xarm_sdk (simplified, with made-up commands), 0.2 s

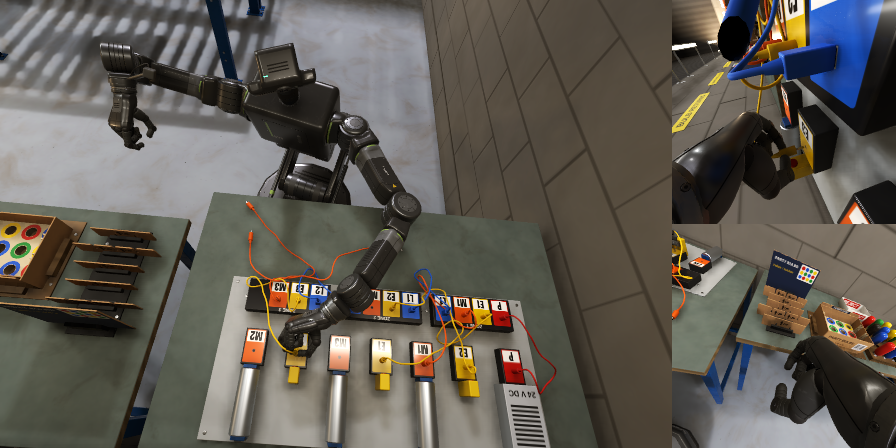R 421 -320 985, 0 26 -97, 100 0 0, 12, tips 18 27 106, 17 66 108, 7 43 74, -10 40 66, -21 39 59. L 811 300 889, 87 7 -49, -10 99 -3, 2, tips 18 -35 106, 18 -57 108, 7 -46 62, -10 -43 55, -22 -42 50. Base. Camera 878 362 1742, -47 -9 -88, -33 94 8
right.set_servo_cartesian([421.1, -320.0, 985.0, 179.9, -15.0, 89.9])
right.set_gripper_position(109)
right.move_thumb(17.5, 27.5, 105.8)
right.move_index(17.3, 66.5, 108.0)
right.move_middle(6.7, 43.1, 74.3)
right.move_ring(-9.9, 39.7, 65.7)
right.move_little(-21.1, 39.2, 59.3)
left.set_servo_cartesian([810.8, 299.8, 889.1, -176.7, 60.6, -171.6])
left.set_gripper_position(14)
left.move_thumb(17.6, -34.7, 106.2)
left.move_index(18.5, -56.9, 108.2)
left.move_middle(6.6, -45.8, 62.0)
left.move_ring(-10.0, -43.5, 54.9)
left.move_little(-22.0, -42.4, 50.0)
base.move(0.0, 0.0, 0.0)

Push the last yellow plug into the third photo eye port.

right.set_servo_cartesian([421.0, -320.0, 985.1, 179.9, -14.9, 89.9])
right.set_gripper_position(114)
right.move_thumb(17.5, 27.4, 105.9)
right.move_index(17.3, 67.0, 107.8)
right.move_middle(6.7, 43.4, 73.9)
right.move_ring(-10.0, 39.7, 65.8)
right.move_little(-21.3, 39.0, 58.7)
left.set_servo_cartesian([810.5, 300.0, 884.0, -176.7, 60.6, -171.6])
left.set_gripper_position(2)
left.move_thumb(19.0, -46.2, 100.7)
left.move_index(20.5, -45.1, 101.6)
left.move_middle(6.6, -45.7, 62.1)
left.move_ring(-10.2, -43.7, 54.7)
left.move_little(-21.6, -42.4, 49.9)
